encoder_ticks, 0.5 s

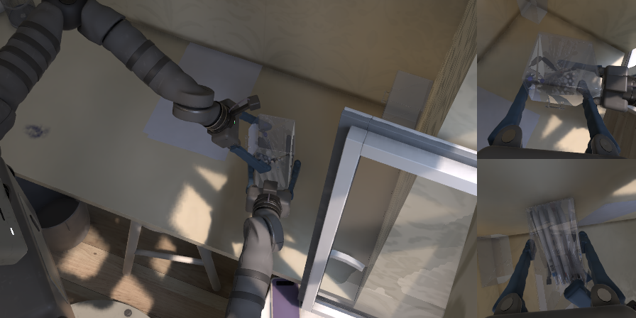R joints 44 16 -62 79 64 -32 -4, 647 117 75, 49 75 -45, -84 55 1, 94. L joints 90 45 -109 107 -140 52 40, 627 139 147, 55 -28 -79, -45 -89 1, 93. Camera 225 -593 1805, 18 40 -90, 91 -42 0
2544,2227,1346,2942,2778,1679,2004,94,3074,2557,813,3268,453,2639,2503,93

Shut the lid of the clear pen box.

2541,2225,1349,2943,2759,1674,2017,77,2989,2542,840,3236,301,2596,2603,84
